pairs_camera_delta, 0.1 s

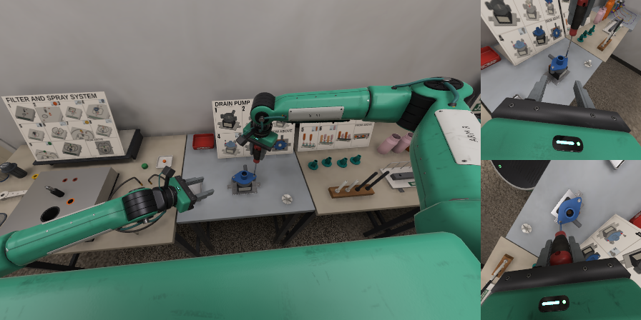R 65 -23 668, -1 60 80, -83 -45 33, 33. L -125 92 616, 67 -13 73, 64 61 -48, 55. Base. Head -5 53. Camera 1621, 0 -60 -80

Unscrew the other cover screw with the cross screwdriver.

R: position x=+1 y=+1 z=-1 rotation rx=-0.1 ry=+16.3 rz=+21.5 grip=-33 | L: position x=+0 y=+0 z=+0 | base forward=+0 left=+0 turn_left=+0.0 | head pan=-0.2 tilt=-0.1
